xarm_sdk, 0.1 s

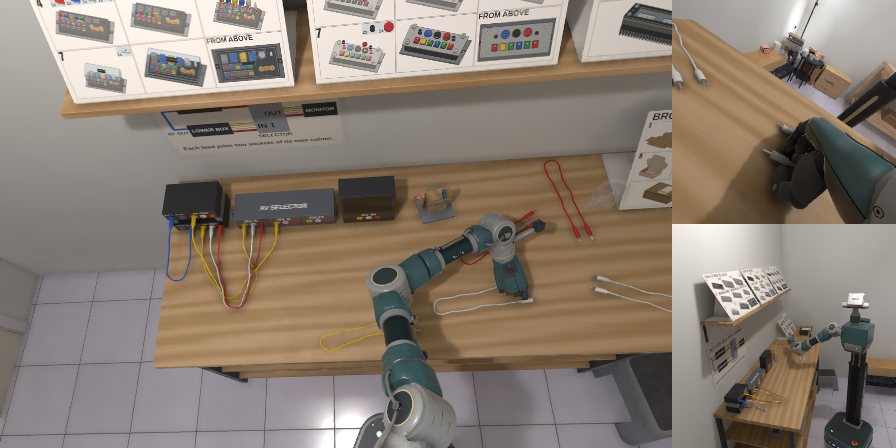R -82 -628 -2, -19 -14 -97, -60 80 0, 11, tips 17 28 107, 18 66 108, 6 43 75, -10 40 66, -21 39 60. Base. Camera 106 -123 1276, 25 -34 -91, -90 -41 -10
arm.set_servo_cartesian([-81.7, -627.5, -1.7, 179.8, -13.5, -142.9])
arm.set_gripper_position(100)
arm.move_thumb(17.1, 28.3, 106.5)
arm.move_index(17.6, 65.7, 107.8)
arm.move_middle(5.9, 43.5, 74.5)
arm.move_ring(-9.9, 40.3, 66.2)
arm.move_little(-21.3, 39.2, 59.8)
base.move(0.0, 0.0, 0.0)

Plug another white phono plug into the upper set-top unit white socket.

arm.set_servo_cartesian([-81.9, -627.5, -6.3, 180.1, -13.9, -142.9])
arm.move_thumb(17.1, 28.7, 106.3)
arm.move_index(17.3, 65.2, 108.1)
arm.move_middle(5.8, 43.5, 74.6)
arm.move_ring(-10.0, 40.4, 65.8)
arm.move_little(-20.9, 39.2, 60.1)
